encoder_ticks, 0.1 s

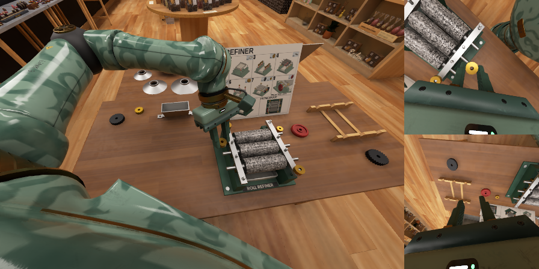R joints 115 65 -80 98 -131 121 123, 523 -382 1147, 33 0 -94, -71 66 -25, 35. L joints 100 38 -90 121 130 -87 -15, 367 62 987, -19 -32 -93, -86 51 0, 26. Torso joints 296. Base. Camera 149 29 1320, 53 23 -82, 40 -92 0
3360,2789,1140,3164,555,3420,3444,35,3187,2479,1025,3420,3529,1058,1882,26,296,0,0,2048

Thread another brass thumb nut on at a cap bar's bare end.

3358,2789,1140,3164,556,3418,3445,35,3194,2376,1015,3414,3528,1071,1875,0,296,0,0,2048
